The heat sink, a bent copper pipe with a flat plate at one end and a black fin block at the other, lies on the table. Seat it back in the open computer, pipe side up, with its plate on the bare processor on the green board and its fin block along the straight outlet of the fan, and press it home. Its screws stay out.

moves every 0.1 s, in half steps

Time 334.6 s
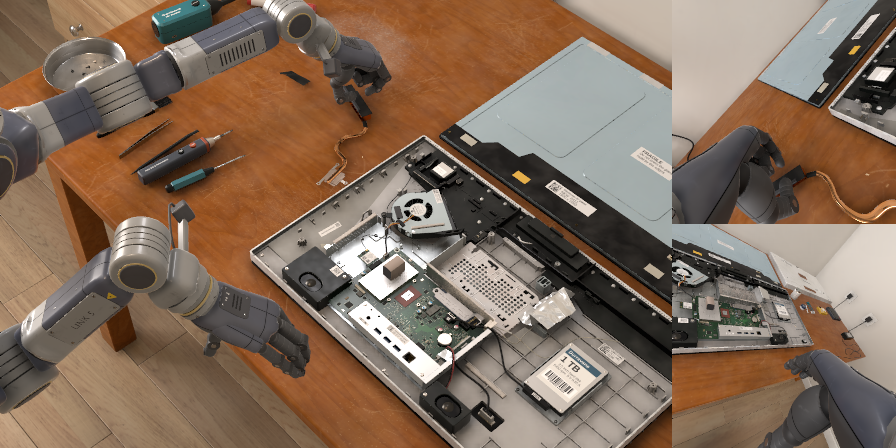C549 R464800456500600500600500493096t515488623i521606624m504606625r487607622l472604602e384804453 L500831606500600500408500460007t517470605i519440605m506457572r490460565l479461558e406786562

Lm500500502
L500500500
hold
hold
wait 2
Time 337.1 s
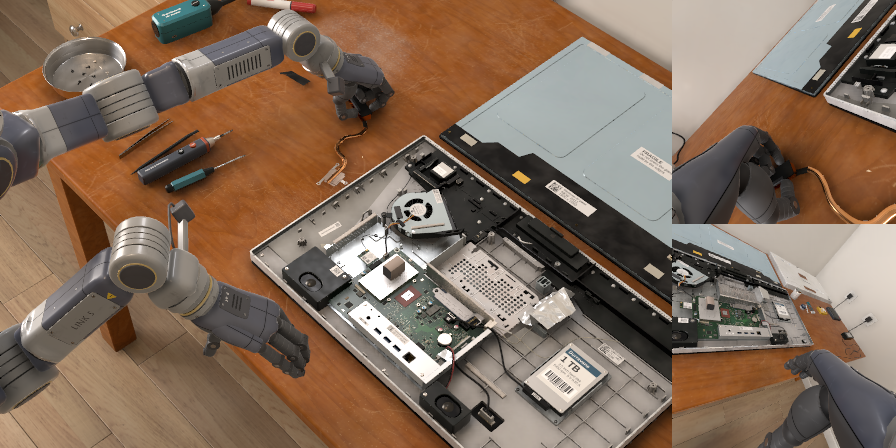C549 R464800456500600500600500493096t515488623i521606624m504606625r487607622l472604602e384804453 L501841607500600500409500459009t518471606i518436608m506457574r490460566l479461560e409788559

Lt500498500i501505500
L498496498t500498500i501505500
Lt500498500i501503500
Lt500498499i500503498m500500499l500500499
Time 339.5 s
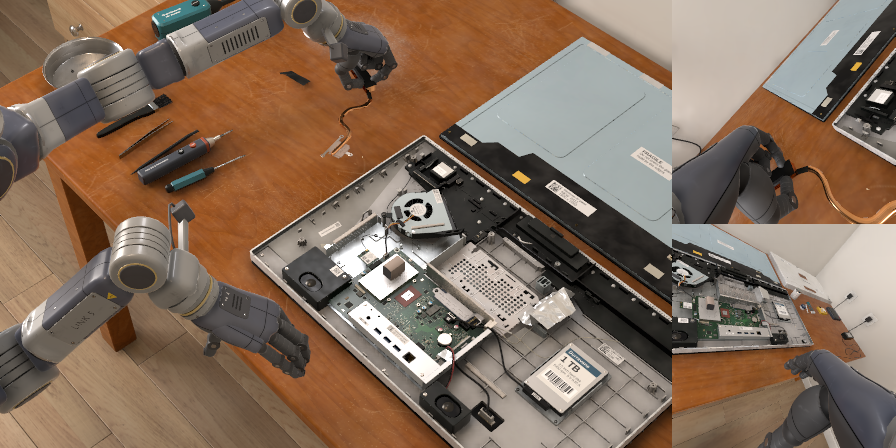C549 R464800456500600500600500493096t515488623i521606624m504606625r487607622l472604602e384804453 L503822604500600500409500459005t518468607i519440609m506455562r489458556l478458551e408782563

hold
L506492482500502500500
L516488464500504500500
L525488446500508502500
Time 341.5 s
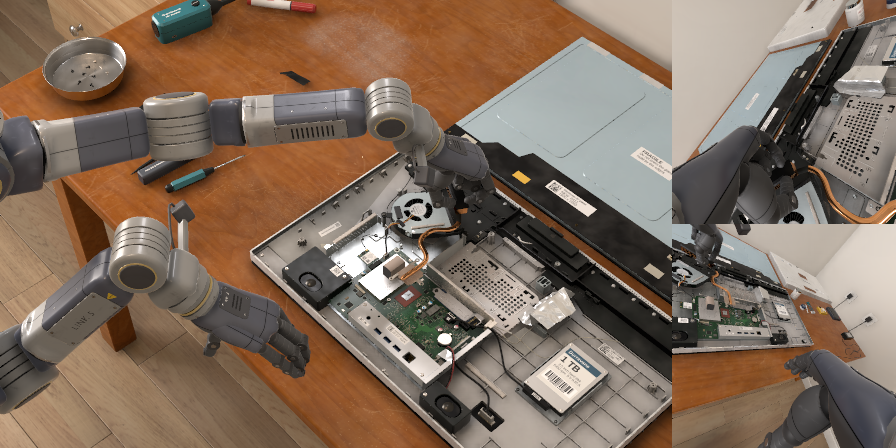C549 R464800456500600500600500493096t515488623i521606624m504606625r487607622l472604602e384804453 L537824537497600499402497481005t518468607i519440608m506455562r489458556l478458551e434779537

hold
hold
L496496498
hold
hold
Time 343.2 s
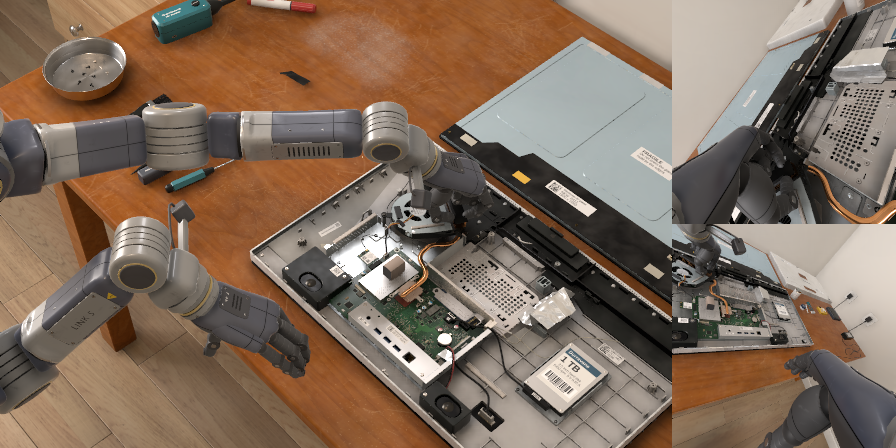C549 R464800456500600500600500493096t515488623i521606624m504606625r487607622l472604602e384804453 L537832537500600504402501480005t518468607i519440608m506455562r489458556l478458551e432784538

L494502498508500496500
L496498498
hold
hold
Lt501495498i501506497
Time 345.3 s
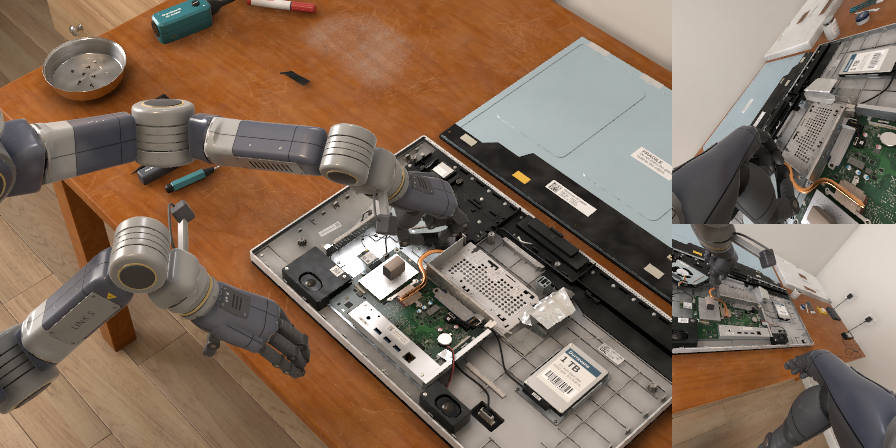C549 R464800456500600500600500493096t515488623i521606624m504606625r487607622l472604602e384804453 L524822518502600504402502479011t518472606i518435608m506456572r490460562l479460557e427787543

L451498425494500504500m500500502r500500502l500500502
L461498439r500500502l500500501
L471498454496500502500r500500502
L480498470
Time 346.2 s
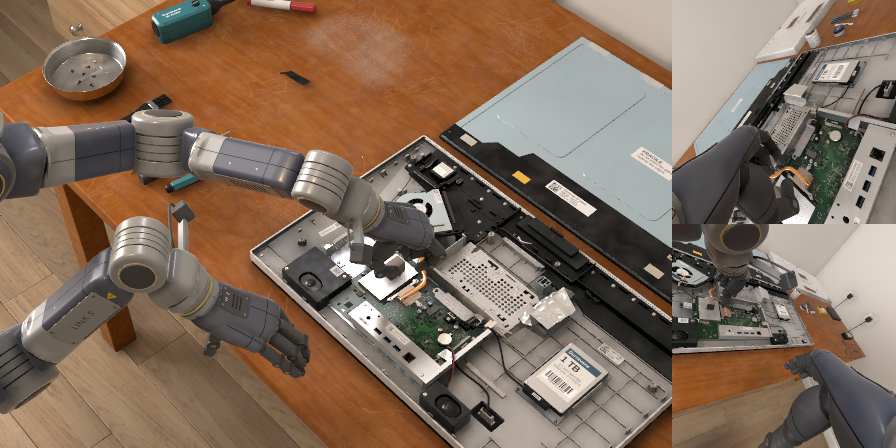C549 R464800456500600500600500493096t515488623i521606624m504606625r487607622l472604602e384804453 L515822503500600500402500479011t518471606i518434608m506456574r490460566l478461559e426791541

Lt535477500i499467510m498490532r500500516l501501506
Lt546459489i503442503m497446551r497474548l497492530
Lt536446475i505435487m498402529r493423547l487459544
Lt508445467i508455480m500402495r493402518l478425525
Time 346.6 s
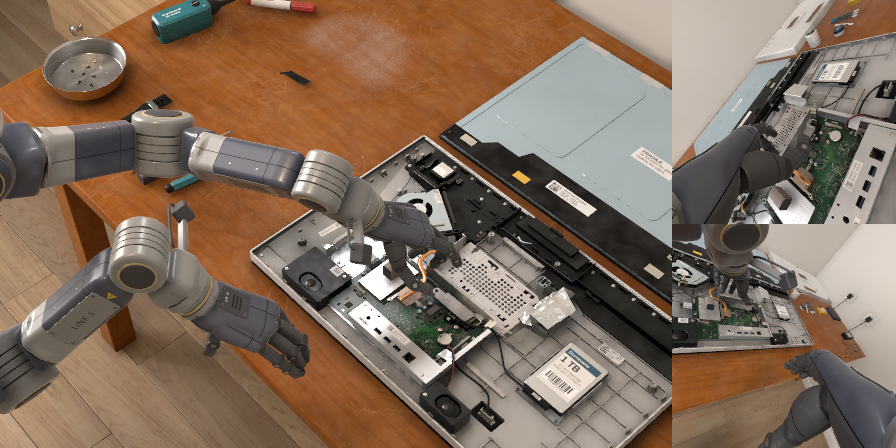C549 R464800456500600500600500493096t515488623i521606624m504606625r487607622l472604602e384804453 L515822503500600500402500479034t569426594i520369609m503385626r485415621l471441600e426791541

Lt489461475i507480485r496423489l482426498
Lt493482484i505497497m501486491r499466482l493463489
Lt495498500i499511511m500507506r500489491l501489492
Lt498514510i492540526m499548521r500518511l501504503
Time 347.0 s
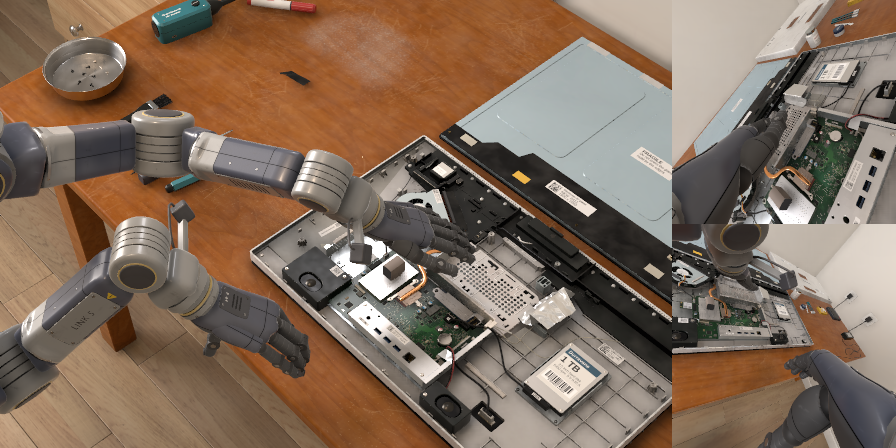C549 R464800456500600500600500493096t515488623i521606624m504606625r487607622l472604602e384804453 L515822503500600500402500479024t560399575i525365606m504357612r483359602l460385592e426791541

Lt488529515i490571526m500589499r504571513l507538511
Lt476541509i494577514m502589467r507597480l515572492
Lt468544496i499551502m503557452r507576454l516568467
Lt475531493i501524497m502519467r504532452l518535457
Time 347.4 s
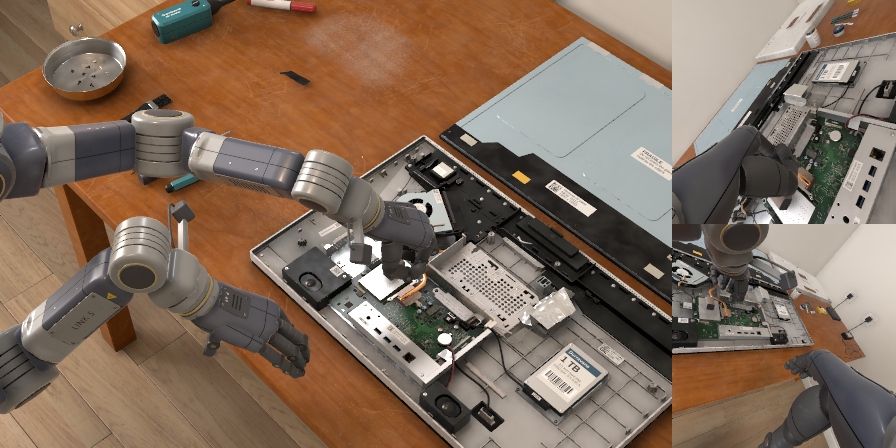C549 R464800456500600500600500493096t515488623i521606624m504606625r487607622l472604602e384804453 L515822503500600500402500479000t537437587i516441627m506452590r489455591l471455587e426791541

Lt486517496i500505499m501504489l508506473
Lt495505498i500503499m500501494r500500492l501500492
L498500498t497503498i500503499l501500497
L502506494i501505498l500500499
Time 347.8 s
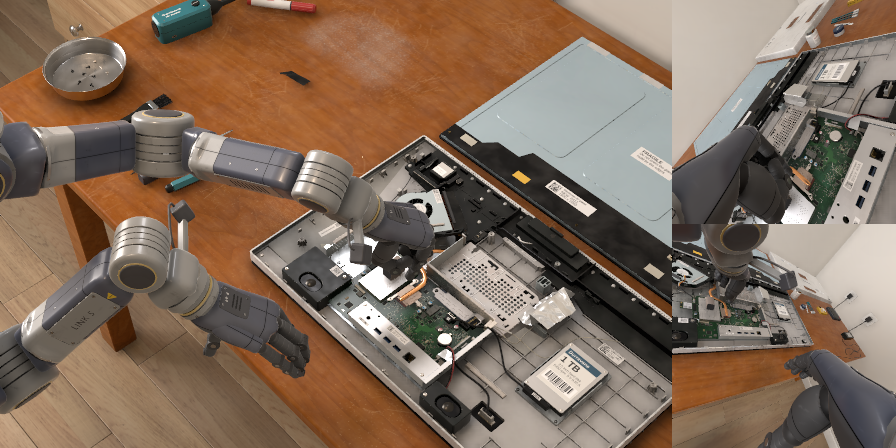C549 R464800456500600500600500493096t515488623i521606624m504606625r487607622l472604602e384804453 L515822503500600500402500479000t522455581i517449625m506457575r490460567l478461561e426791541

L508516490r500500499
L510524490i501503499
L510528490500502500500i500503499
L508528492
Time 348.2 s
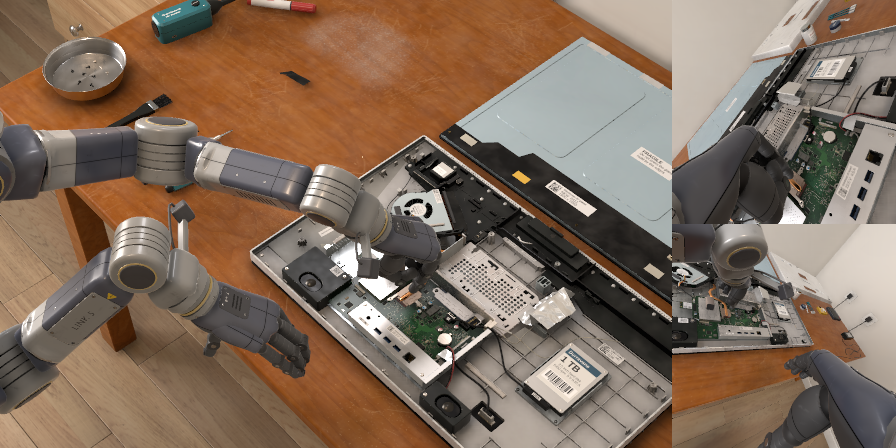C549 R464800456500600500600500493096t515488623i521606624m504606625r487607622l472604602e384804453 L517827501499600500402499480000t521456580i517453624m506457575r490460566l478461560e427792539

L504522494
L500516498i500501500
L498510498e500498500
L494504500i500499500
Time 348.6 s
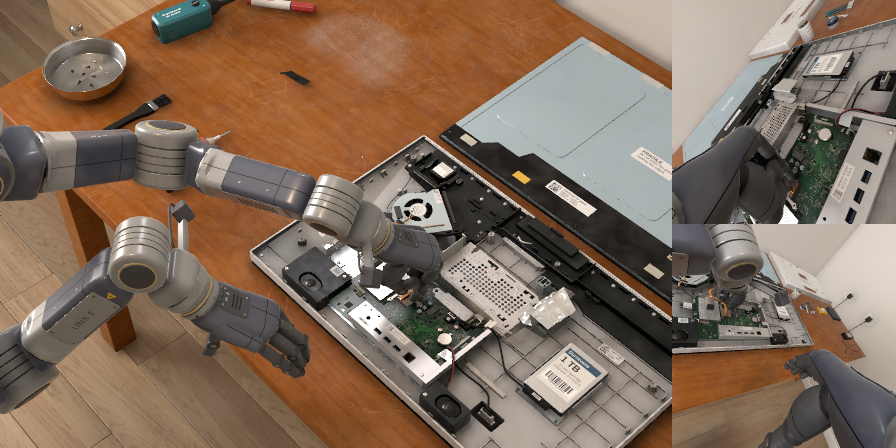C549 R464800456500600500600500493096t515488623i521606624m504606625r487607622l472604602e384804453 L518832501499600500402499480000t521456580i518454624m506457574r490460566l478461560e427793538

L490500504i500498501
L490500504
L492498502
hold
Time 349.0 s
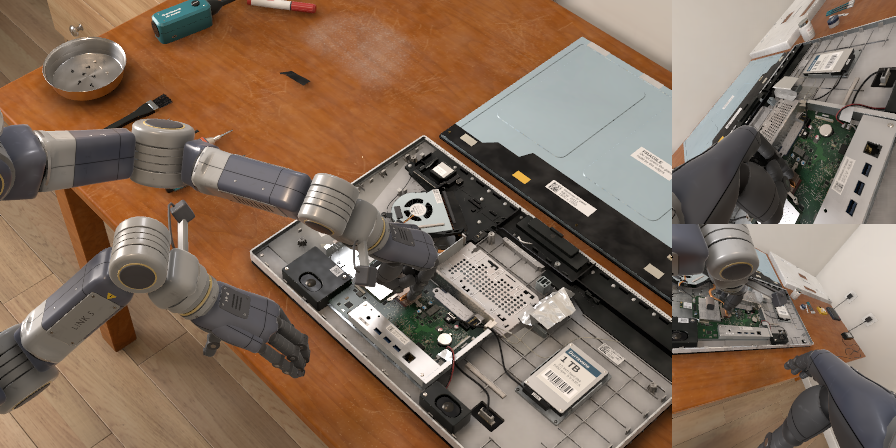C549 R464800456500600500600500493096t515488623i521606624m504606625r487607622l472604602e384804453 L516832502500600500402500480000t521456580i518452625m506457574r490460566l478461560e425794539

L496496498
L496490498
L496486500
L492488504
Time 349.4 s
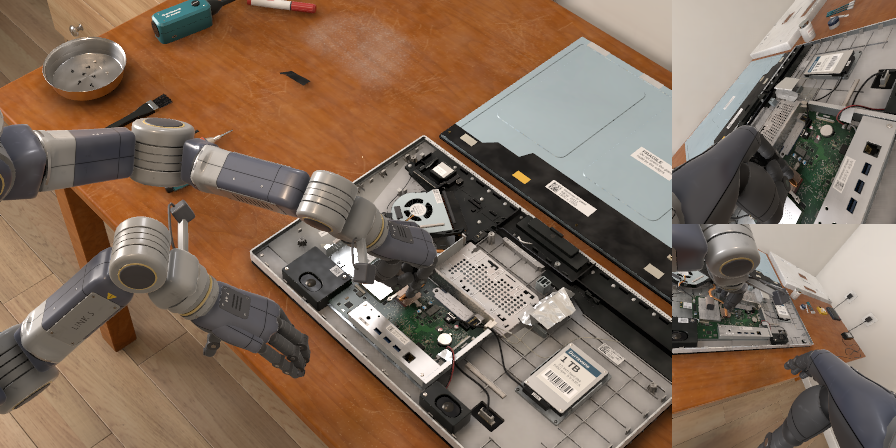C549 R464800456500600500600500493096t515488623i521606624m504606625r487607622l472604602e384804453 L516830502499600500402499480000t521456580i518452625m506457574r490460566l478461560e425794540

L490494508
L492498506
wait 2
L498498498
hold
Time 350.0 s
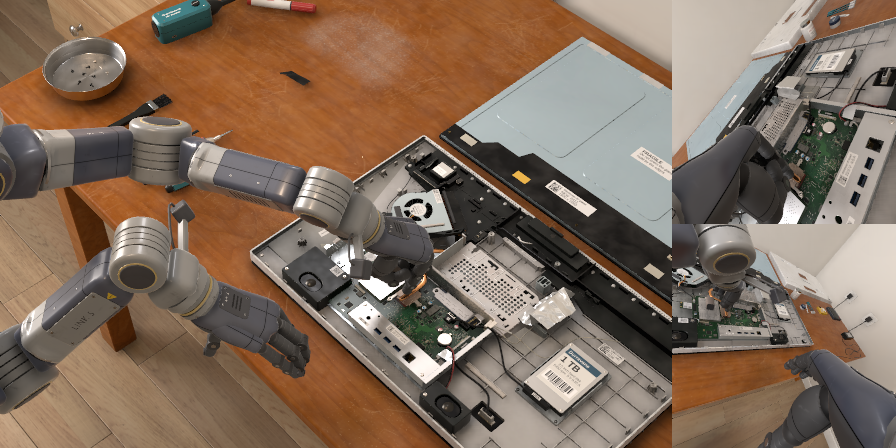C549 R464800456500600500600500493096t515488623i521606624m504606625r487607622l472604602e384804453 L515830503499600500402499480000t521456580i518452625m506457574r490460566l478461560e424794541

L502500496
L508502492
L510504490
L506506494
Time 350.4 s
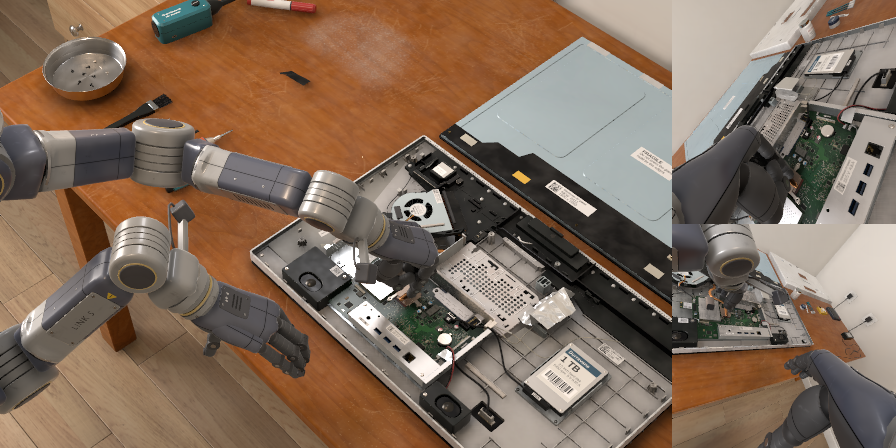C549 R464800456500600500600500493096t515488623i521606624m504606625r487607622l472604602e384804453 L517831502499600500402499480000t521456580i518452625m506457574r490460566l478461560e426794539

L500506498
L494504500
L492500502
L492498502
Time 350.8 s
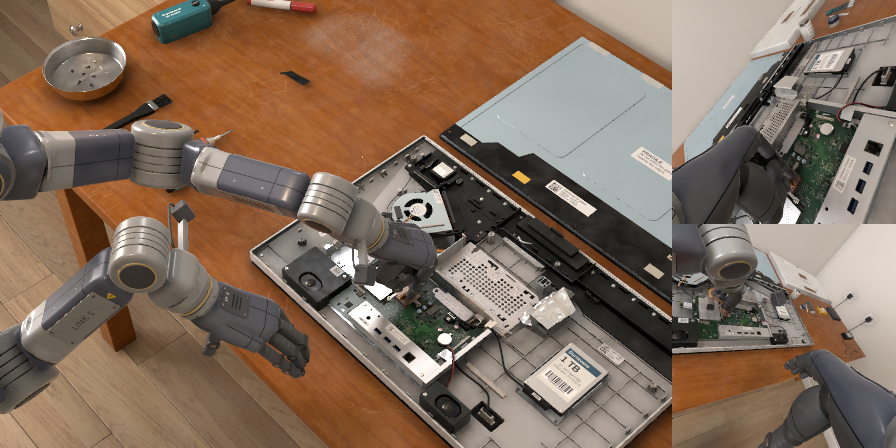C549 R464800456500600500600500493096t515488623i521606624m504606625r487607622l472604602e384804453 L516832502500600500402500480000t521456580i518452625m506457574r490460566l478461560e425794540

hold
hold
L498494498
L498490498
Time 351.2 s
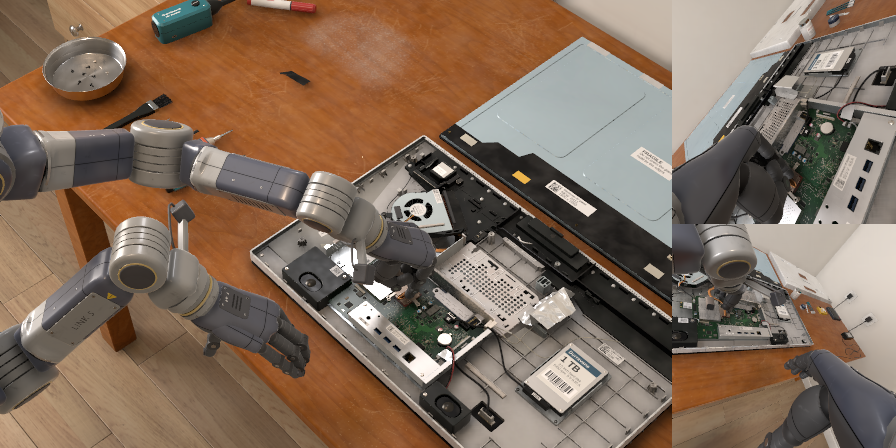C549 R464800456500600500600500493096t515488623i521606624m504606625r487607622l472604602e384804453 L516831502499600500402499480000t521456580i518452625m506457574r490460566l478461560e425794540

L494490502
L490494506
L492496506
hold
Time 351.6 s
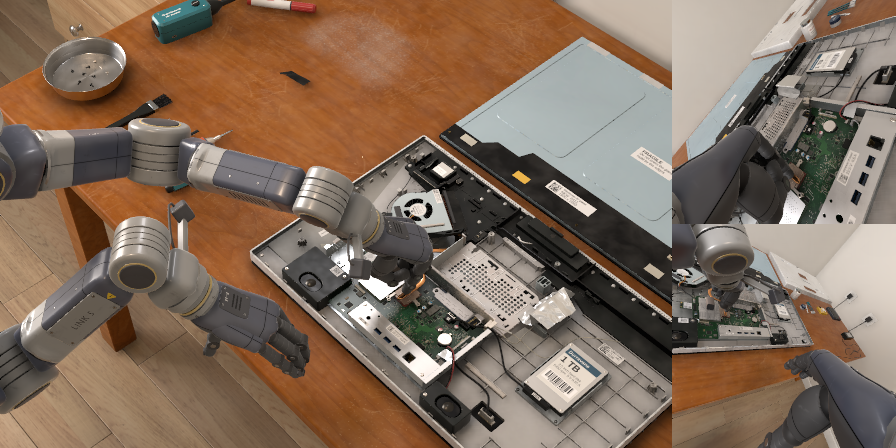C549 R464800456500600500600500493096t515488623i521606624m504606625r487607622l472604602e384804453 L515830504500600500402500480000t521456580i518452625m506457574r490460566l478461560e424795541

hold
L498498498
hold
L498500500
hold
L496502500
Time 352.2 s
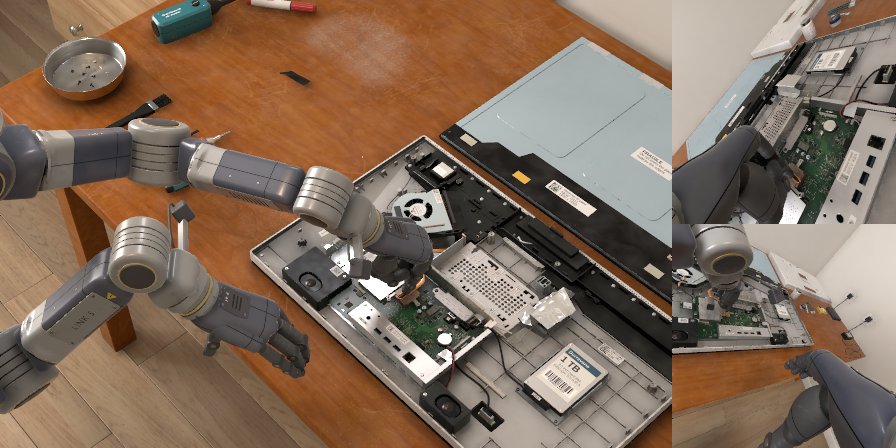C549 R464800456500600500600500493096t515488623i521606624m504606625r487607622l472604602e384804453 L515831504499600500402499480000t521456580i518452625m506457574r490460566l478461560e424795541

L496506500
L498506500
L498510500
L498512500
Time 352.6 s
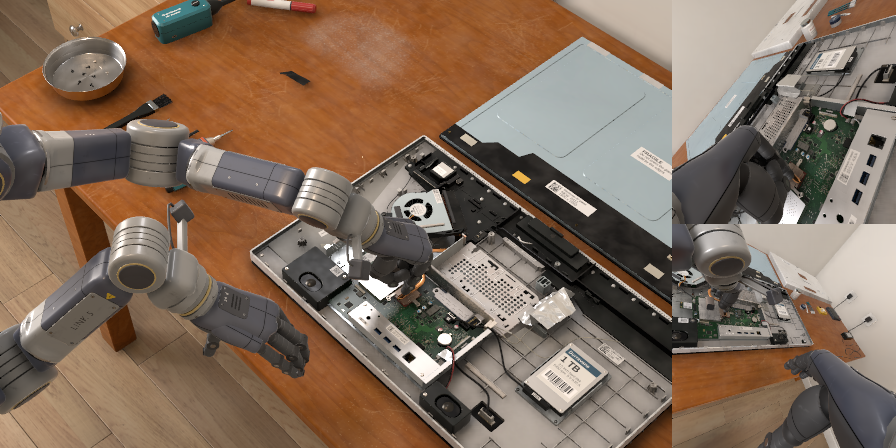C549 R464800456500600500600500493096t515488623i521606624m504606625r487607622l472604602e384804453 L515831504500600500402500480000t521456580i518454624m506457574r490460566l478461560e423795541

L496516498i499499500
L496518498i499498501
Li499497501
hold
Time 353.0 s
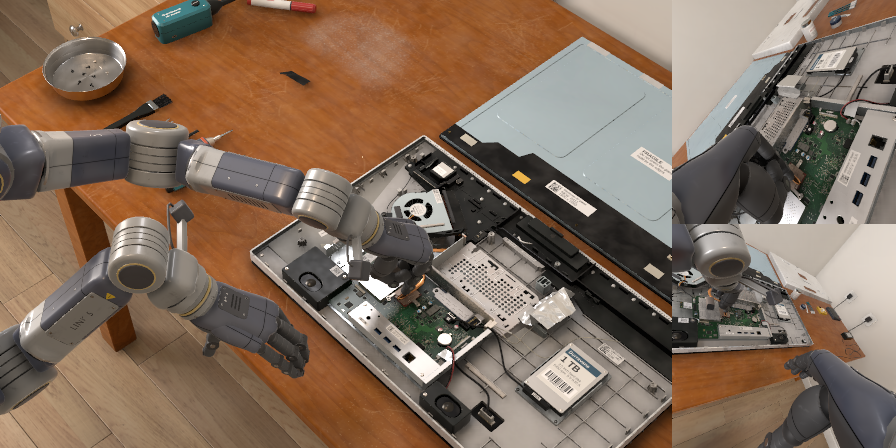C549 R464800456500600500600500493096t515488623i521606624m504606625r487607622l472604602e384804453 L515831504501600500402501480000t521456580i518455624m506457574r490460566l478461560e423795541

Li499496501
Li499495502
L494508498
L494494498i499495501e504490504
L492472500i499495501
L490446500i499497501
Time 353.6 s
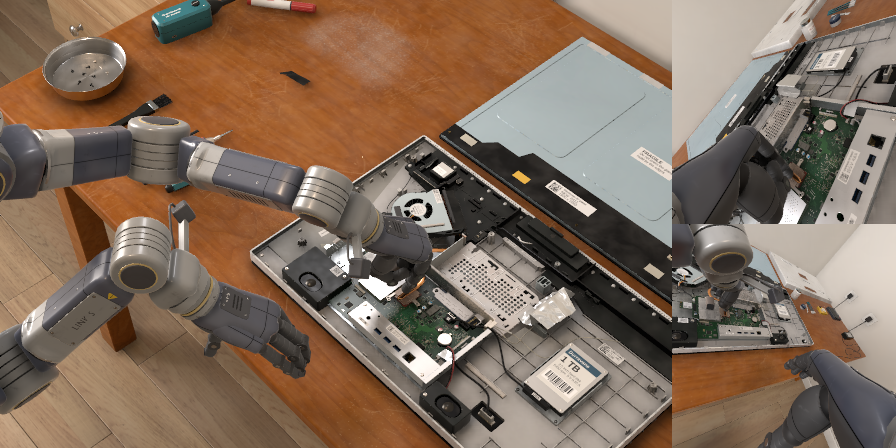C549 R464801456500600500600500493096t515488623i521606624m504606625r487607622l472604602e384804453 L514829504500600500402500480000t521456580i517451625m506457574r490460566l478461560e424794542

L482424498i500503499
L476412496i501504499
L472412496i500503499e510462514
L470422496i500501500e508462516
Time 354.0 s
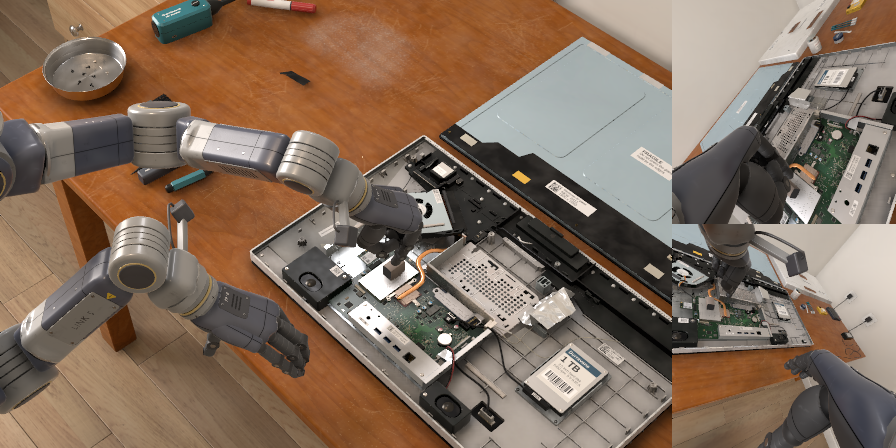C549 R464800456500600500600500493096t515488623i521606624m504606625r487607622l472604602e384804453 L511814504500600500402500480000t521456580i517452624m506457574r490460566l478461560e426787544

L472436496
L476448496i500499500
L482466498i500499500
L492486498i500499500
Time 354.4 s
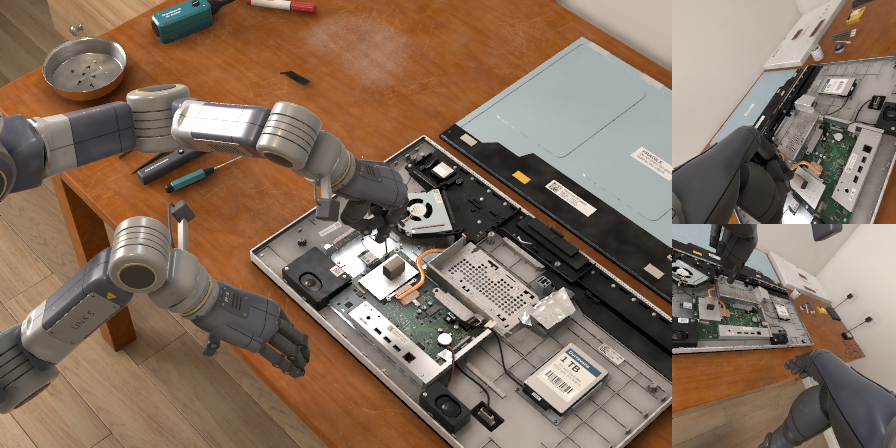C549 R464800456500600500600500493096t515488623i521606624m504606625r487607622l472604602e384804453 L505800504500600500402500480000t521456580i518454624m506457574r490460566l478461560e426783546

L498496498
Li500498501
Li500498501
hold
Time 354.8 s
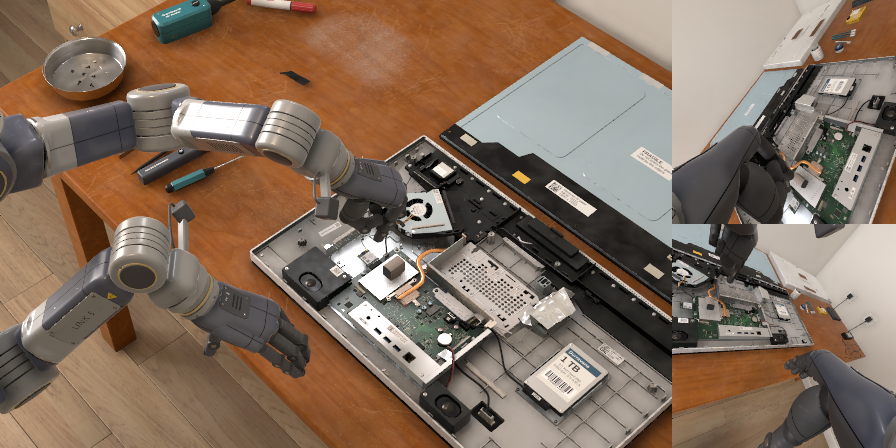C549 R464800456500600500600500493096t515488623i521606624m504606625r487607622l472604602e384804453 L505800504499600500402499480000t521456580i518453624m506457574r490460566l478461560e426782546

Li499498501
Lt500499507i499491503m500500504r500500501
Lt498507528i499472505m499496521r500502513l500502505
Lt496531543i500459504m498473543r498490538l500500526
Lt494554535i502452498m498448545r497454554l496475546
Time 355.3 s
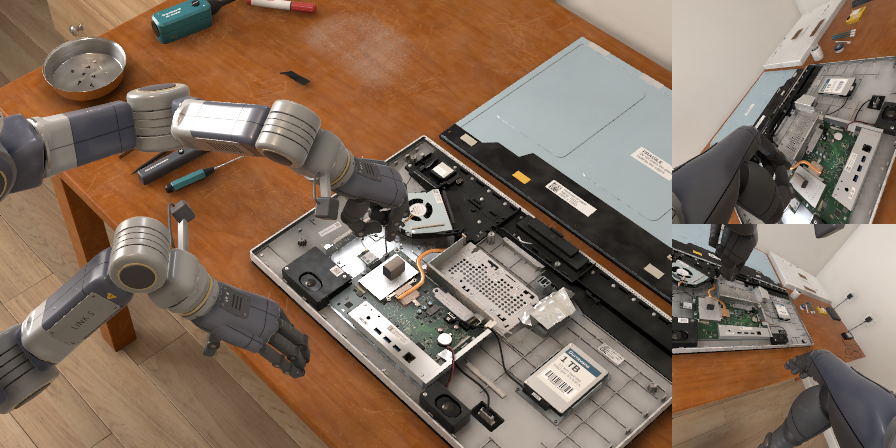C549 R464800456500600500600500493096t515488623i521606624m504606625r487607622l472604602e384804453 L505800504499600500402499480006t519462607i517429629m505453597r490462581l478464568e426782546

Lt496549516i504467496m499448529r496436541l493441539
Lt498527501i502482496m500466509r499444517l494440518
Lt500510498i503492498m500483500l498458496
Lm500490499r501489498l502488495
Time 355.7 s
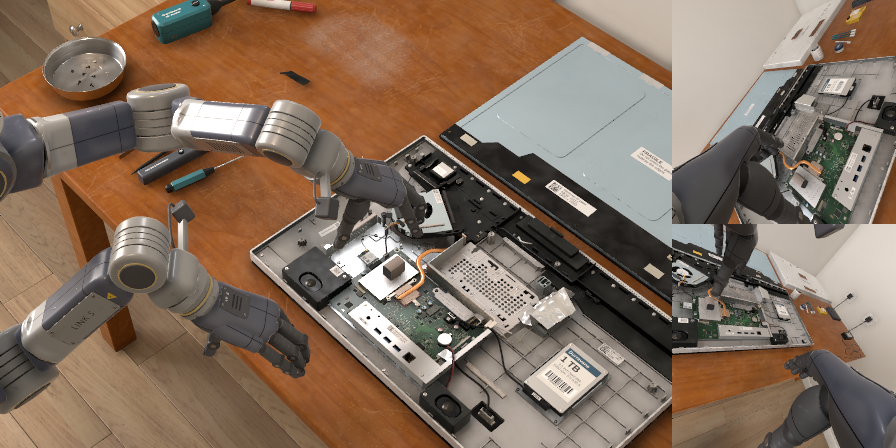C549 R464800456500600500600500493096t515488623i521606624m504606625r487607622l472604602e384804453 L505800504499600500402499480095t515509624i520398625m504400626r487397622l471403606e426782546

Lt500503499i501496499l501493496
Ll500496498
hold
Lt501500500i500498499l500499500
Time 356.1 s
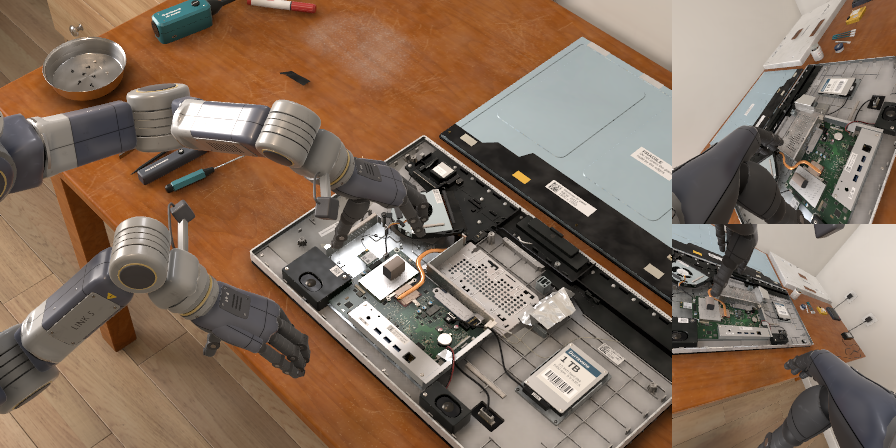C549 R464800456500600500600500493096t515488623i521606624m504606625r487607622l472604602e384804453 L505800504499600500402499480096t515512623i521394624m504394625r487393621l472396602e426782546

Lt523485503i501492497m500495500r500499500
Lt552455494i503477488m500483497r499490497l498498499
Lt558426475i505470480m500470490r497478490l494491494
Lt531410456i505473479m500463481r496473485l491485488
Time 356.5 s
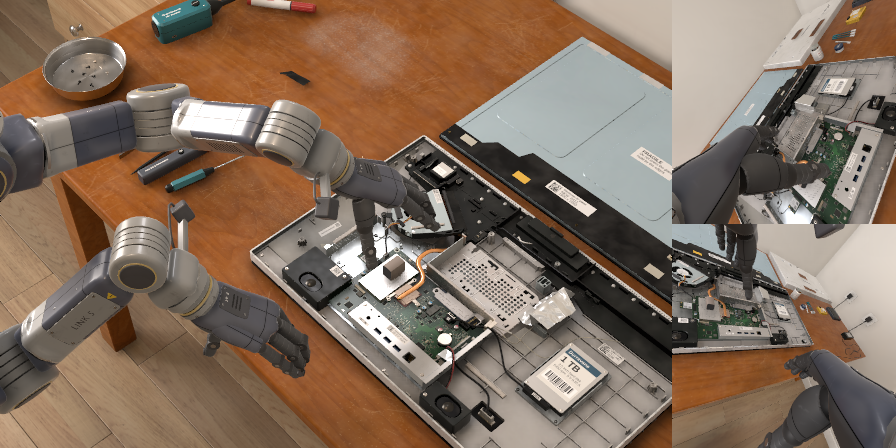C549 R464800456500600500600500493096t515488623i521606624m504606625r487607622l472604602e384804453 L505800504499600500402499480074t574459612i524371611m504370620r486378616l468391599e426782546

Lt492423456m500471481r496473481l491485486
Lt477453472m501485489
Lt485484492i500497496m501496496r499496496l496494493
Lt495501503i495510509m500512509r500504503
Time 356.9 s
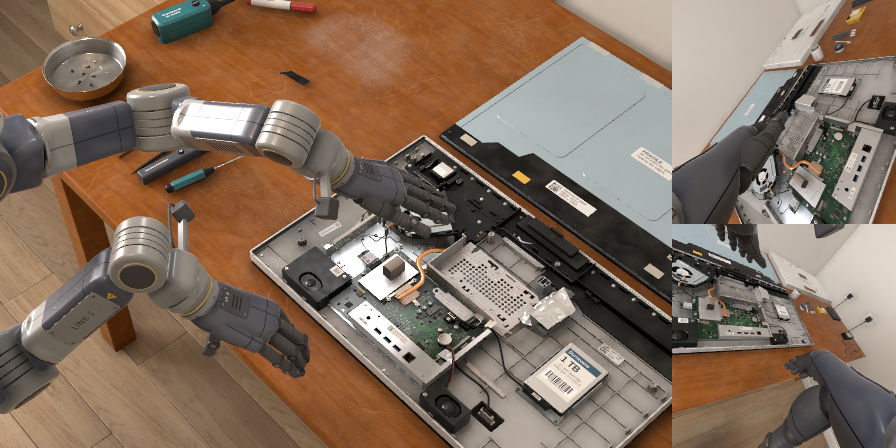C549 R464800456500600500600500493096t515488623i521606624m504606625r487607622l472604602e384804453 L505800504499600500402499480030t560399576i527360601m504348604r483357601l462380589e426782546

Lt496517511i490542525m499559521r502536519l499508506
Lt486530512i492574524m500597494r505581507l507549517
Lt474541505i496575512m502589460r506591473l515578495
Lt469542496i499547500r505563448l515569465
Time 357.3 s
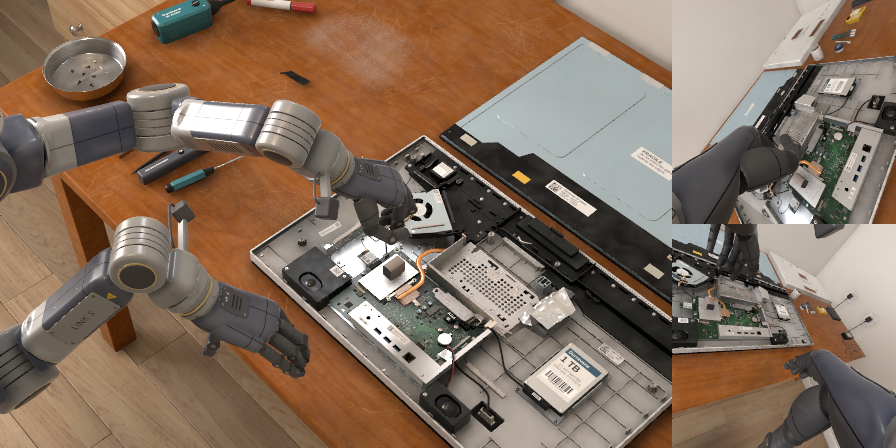C549 R464800456500600500600500493096t515488623i521606624m504606625r487607622l472604602e384804453 L505800504499600500402499480000t540432588i517439628m505451593r488450598l464447596e426782546

Lr503523456l517534460
Li500504499m500502493r501504481l507506477
Lt493505496i500503499m500501495r500501494l501501492
L500502498r500500498l501500496
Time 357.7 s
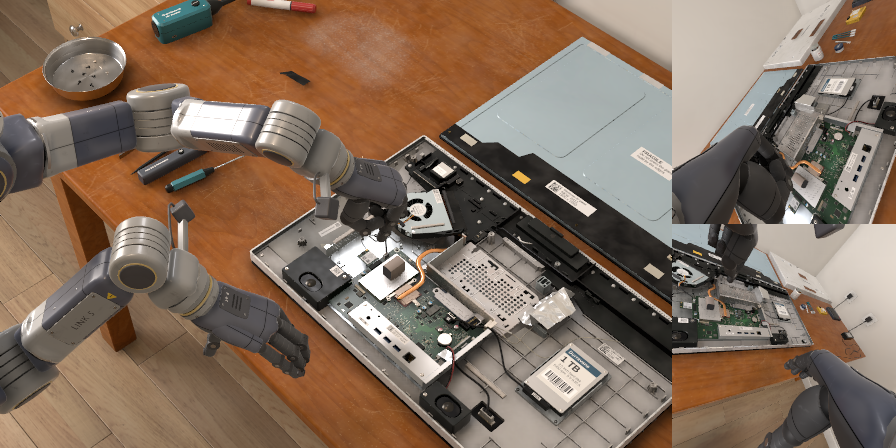C549 R464800456500600500600500493096t515488623i521606624m504606625r487607622l472604602e384804453 L505800504500600500402500480000t522455583i517451625m506456577r490460567l478462562e426782546

L506518500t498501497l500499497
L512534502
L518548504m500500499
L520558506
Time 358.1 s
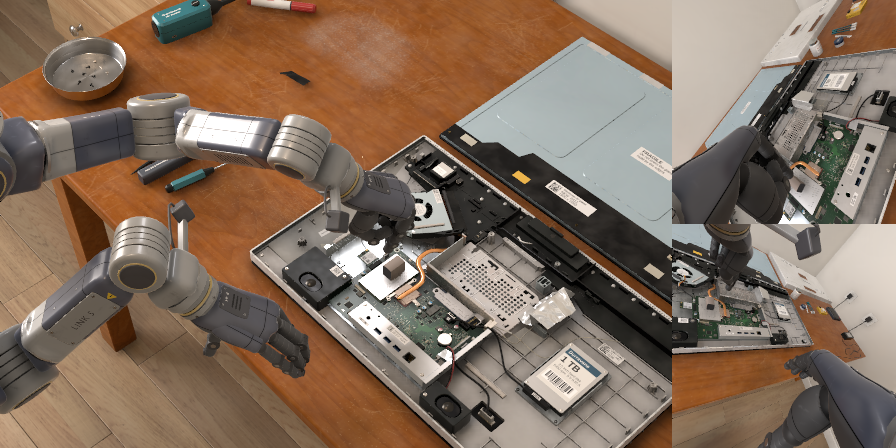C549 R464800456500600500600500493096t515488623i521606624m504606625r487607622l472604602e384804453 L509809504499600500402499480000t521456580i517452625m506457575r490460566l478461560e426786545

L520568506e490526494
L518572504e490526494
L512566502e490526492
L506556500e490526492
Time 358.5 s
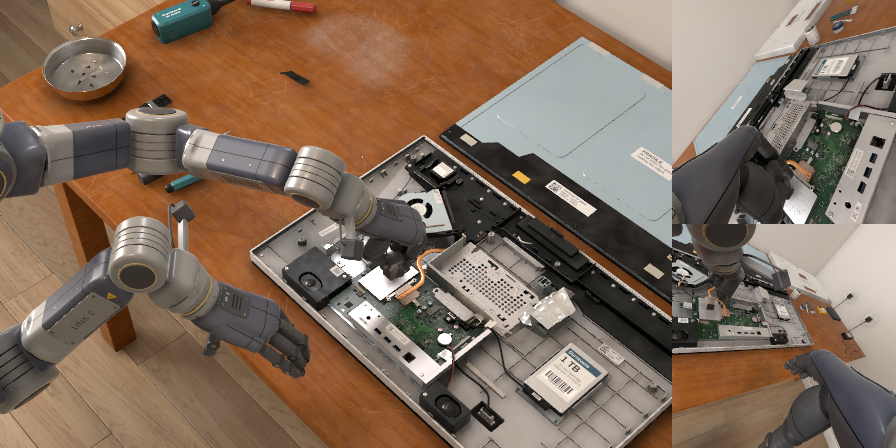C549 R464800456500600500600500493096t515488623i521606624m504606625r487607622l472604602e384804453 L512824505499600500402499480000t521456580i517452625m506457574r490460566l478461560e424792544

L502544500e490522494
L498534500e492516496
L498522500500498498500e494510498
L498512498
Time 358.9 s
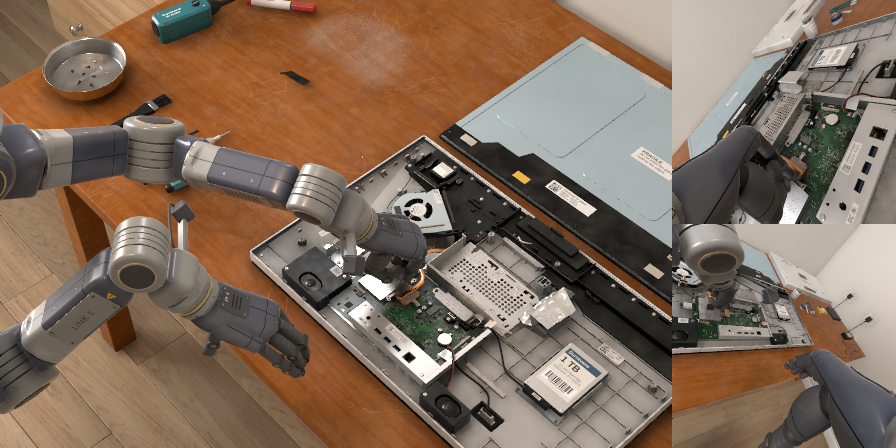C549 R464800456500600500600500493096t515488623i521606624m504606625r487607622l472604602e384804453 L513831506500600500402500479000t521456580i517452625m506457574r490460566l478461560e422795543

L500504496
L502500494
hold
L500498496
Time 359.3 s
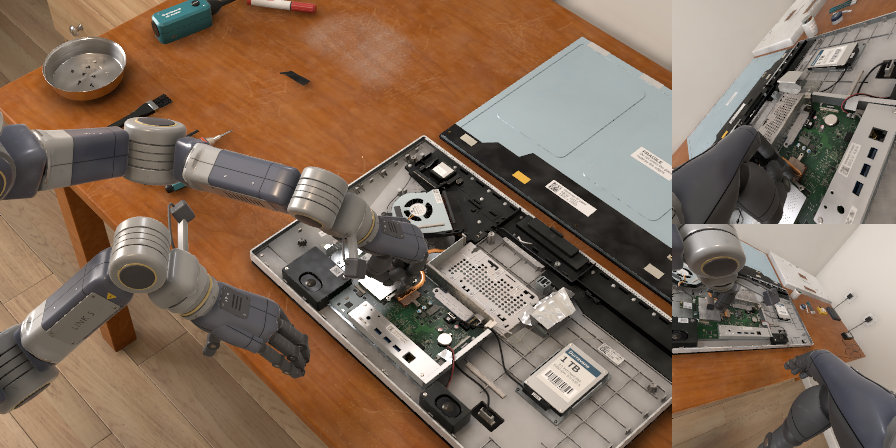C549 R464800456500600500600500493096t515488623i521606624m504606625r487607622l472604602e384804453 L513832505500600500402500479000t521456580i517452624m506457574r490460566l478461560e422796542

hold
L498494498
L498490498
L500488496
L504492490
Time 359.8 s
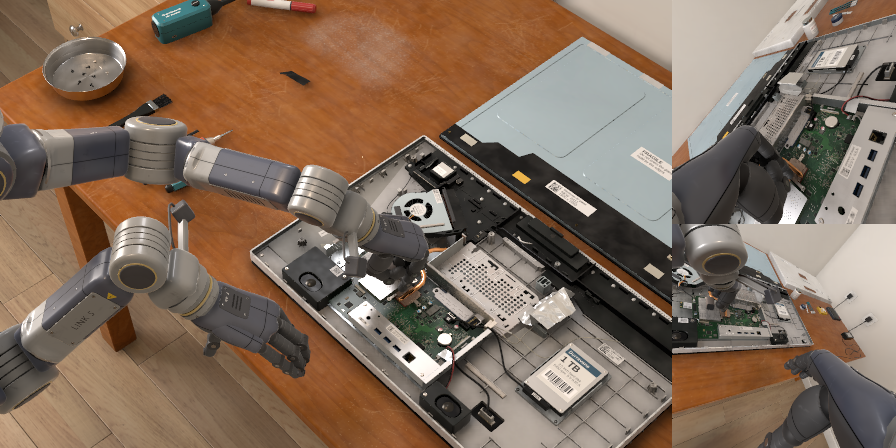C549 R464800456500600500600500493096t515488623i521606624m504606625r487607622l472604602e384804453 L513831505500600500402500479000t521456580i517452624m506457574r490460566l478461560e422795542

L506496488
L504498492
hold
hold
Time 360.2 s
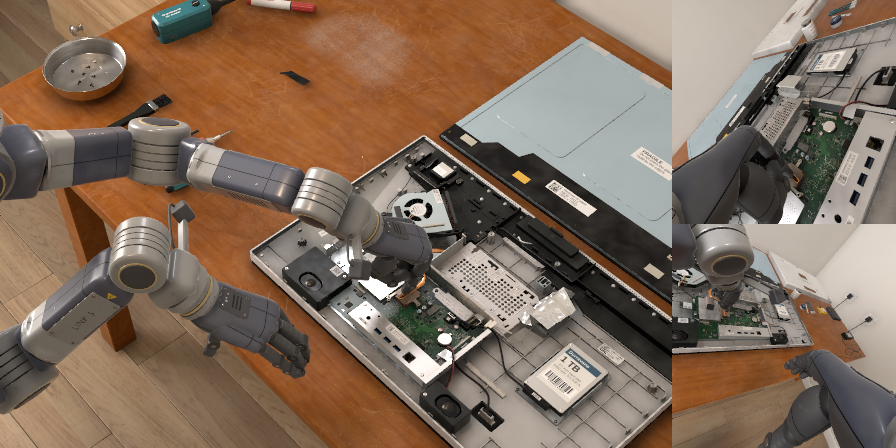C549 R464800456500600500600500493096t515488623i521606624m504606625r487607622l472604602e384804453 L514830503500600500402500479000t521456580i517452624m506457574r490460566l478461560e424794541

hold
hold
L498500498
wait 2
L508496514
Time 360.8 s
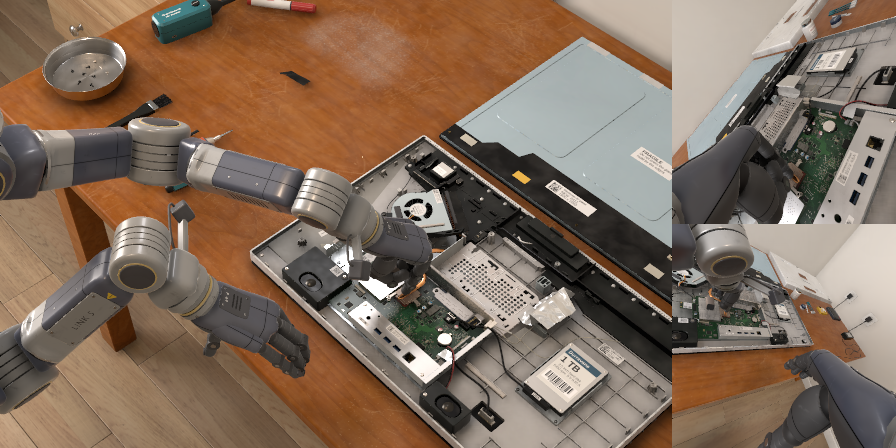C549 R464800456500600500600500493096t515488623i521606624m504606625r487607622l472604602e384804453 L514831503500600500402500479000t521456580i517452624m506457574r490460566l478461560e424795541

L520492530
L533488544
L541486553
L549482565
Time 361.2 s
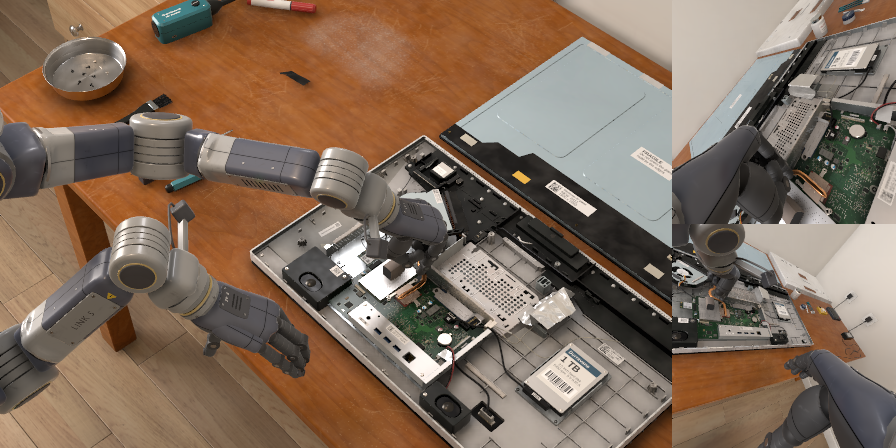C549 R464800456500600500600500493096t515488623i521606624m504606625r487607622l472604602e384804453 L522829513500600500402500479000t521456580i517452624m506457574r490460566l478461560e426791541

L555480575502502500500e526460496
L561480587e530452490
L561482579e534452478
L553490567
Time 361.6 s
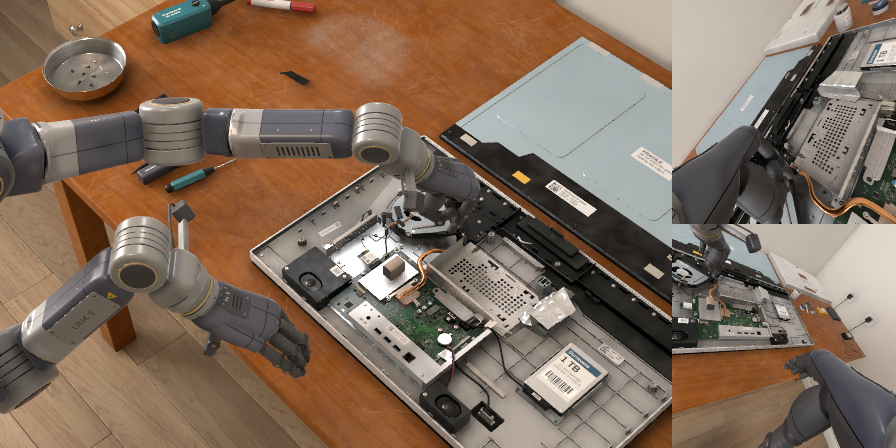C549 R464800456500600500600500493096t515488623i521606624m504606625r487607622l472604602e384804453 L535825530499600500402499480000t521456580i517452624m506457574r490460566l478461560e432782539

R496498496 L541502553
L522520532
L508532514
L502528504
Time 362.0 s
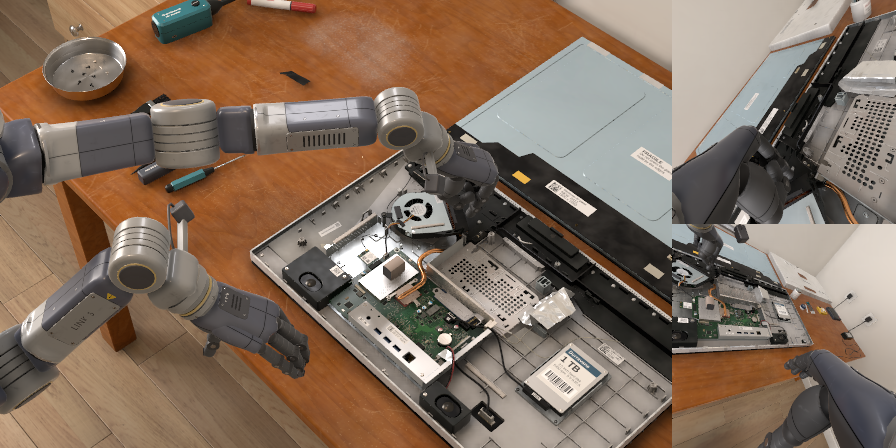C549 R464800455500600500600500493096t515488623i521606624m504606625r487607622l472604602e384804453 L541829539499600500402499480000t521456580i517452624m506457574r490460566l478461560e437777532

L498516500
hold
hold
hold
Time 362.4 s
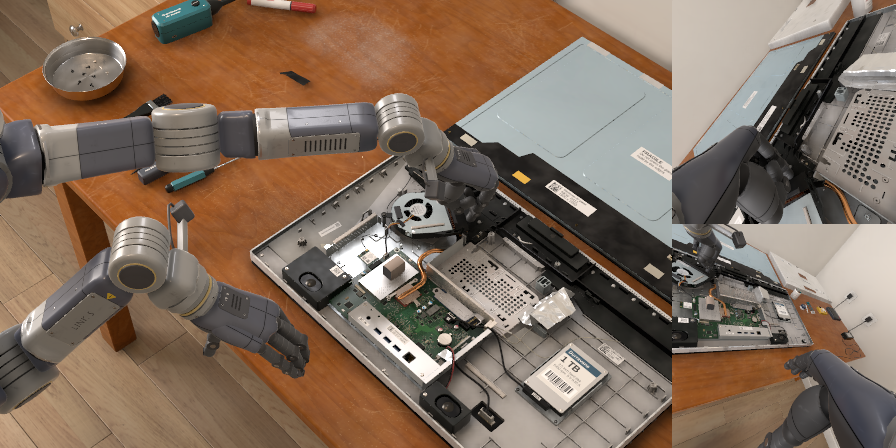C549 R464800456500600500600500493096t515488623i521606624m504606625r487607622l472604602e384804453 L541832539500600500402500480000t521456580i517452624m506457574r490460566l478461560e437778531

hold
hold
hold
L496496496
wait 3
L494498498
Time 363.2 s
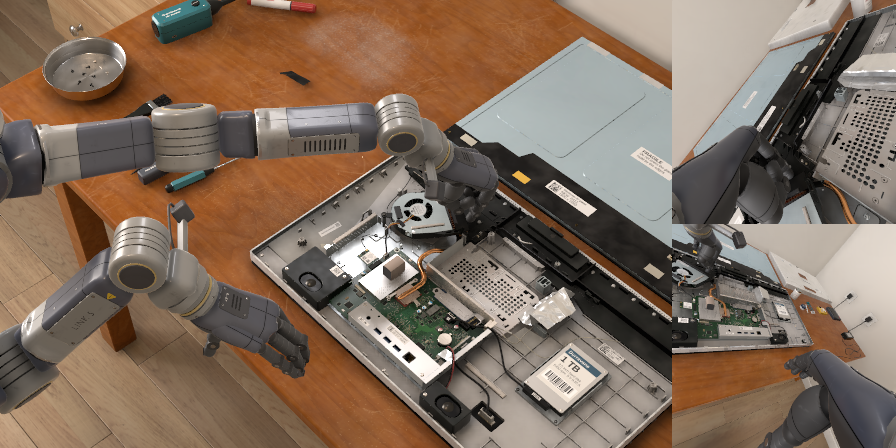C549 R464800456500600500600500493096t515488623i521606624m504606625r487607622l472604602e384804453 L541831539500600500402500480000t521456580i517452624m506457574r490460566l478461560e437778532

L492498500
L490498500
L490498500
L490498500
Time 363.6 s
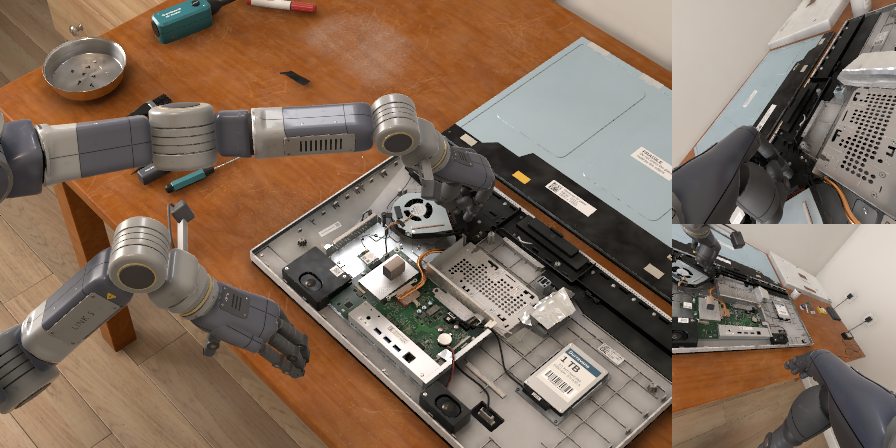C549 R464800456500600500600500493096t515488623i521606624m504606625r487607622l472604602e384804453 L540832539500600500402500480000t521456580i517452625m506457574r490460566l478461560e436780534

L490498500
hold
Li500501500
L498490498
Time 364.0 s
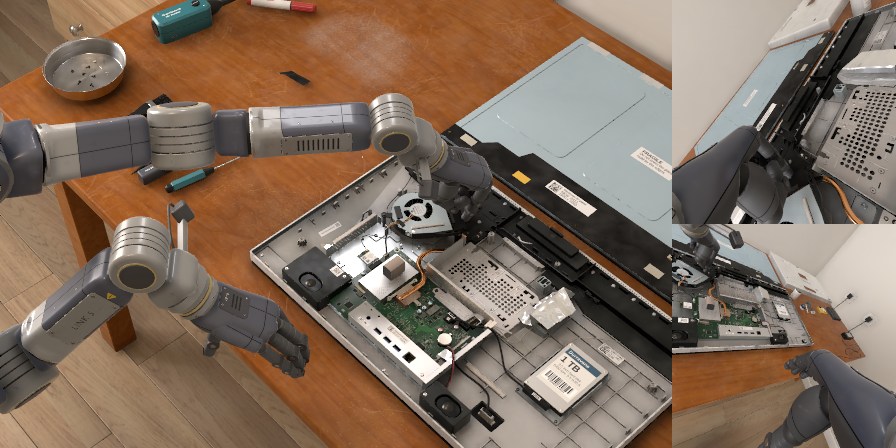C549 R464800456500600500600500493096t515488623i521606624m504606625r487607622l472604602e384804453 L539832539499600500402500480000t521456580i517451625m506457574r490460566l478461560e435780535

L500480498i500502499
L498468496
L494460490i500499500
L480460472i500498501
